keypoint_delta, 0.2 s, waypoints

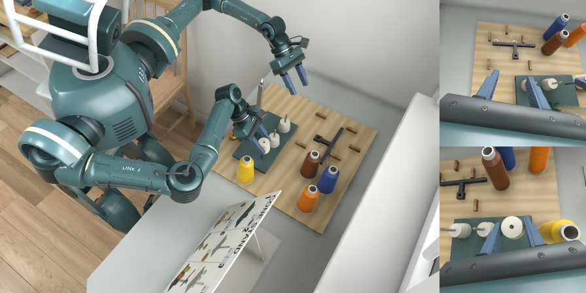R 132 905 659, 55 80 -24, -41 1 -91, 42. L 258 844 852, 45 74 -49, -73 -1 -68, 52. Base. Camera 1770, -1 81 58, 100 1 0

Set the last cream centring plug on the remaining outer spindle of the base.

R501526499498500496501500505 L500500500
